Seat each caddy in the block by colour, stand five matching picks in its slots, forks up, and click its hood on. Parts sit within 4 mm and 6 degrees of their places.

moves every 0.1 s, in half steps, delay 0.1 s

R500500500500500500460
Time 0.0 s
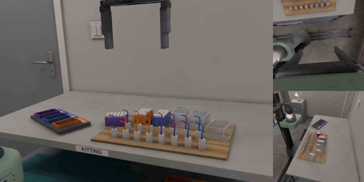C514 R501513389500600500591500460110e412443400

R499504509500502500460
R495510523500506500473
R490518544500514500500
R485526567500524500500
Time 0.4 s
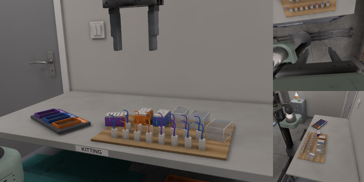C514 R500515393500600500590500456062e411443401

R482532587500530500500
R479538598500534500500
R479540603500538500500
R479542603500538500500
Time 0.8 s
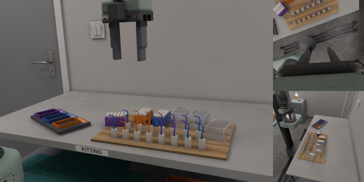C514 R496522412500600500577500436062e408442403

R479542603500538500500
R479540603502538499500
R479540603502538499500
R479540603500538500500
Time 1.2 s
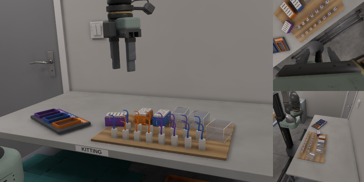C514 R491531435500600500555500417062e410442406

R479542605500538500500
R479542603502538499500
R479540603502538499500
R477540605502538499500
